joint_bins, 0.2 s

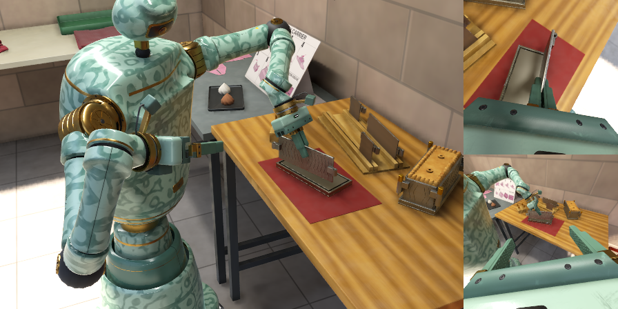R joints 41 46 26 121 -100 122 -73, 375 -279 333, 23 91 -35, 96 -16 22, 110. L joints 113 53 -111 132 -142 72 45, 485 165 99, 51 -21 -84, -40 -91 -2, 2. Torso joints 273. Base. Camera 797 -1020 799, -36 79 -50, 92 40 -4

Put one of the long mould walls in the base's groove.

128 128 128 128 128 128 128 255 123 129 126 125 130 117 118 0 128 128 128 128
